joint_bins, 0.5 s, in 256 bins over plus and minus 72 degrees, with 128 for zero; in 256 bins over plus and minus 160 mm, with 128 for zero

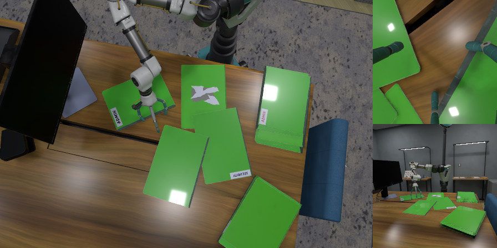R joints 75 132 -105 136 61 -31 -151, 280 -608 29, 46 -9 -88, -86 19 -47, 125, tips 0 -69 199, 59 34 200, -60 35 200. Torso joints 259. Base. Camera 676 -655 1418, -21 13 -97, 48 88 1

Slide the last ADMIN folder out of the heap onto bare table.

128 128 128 128 128 128 128 185 128 128 128 129 129 128 128 128 128 128 18 139 128
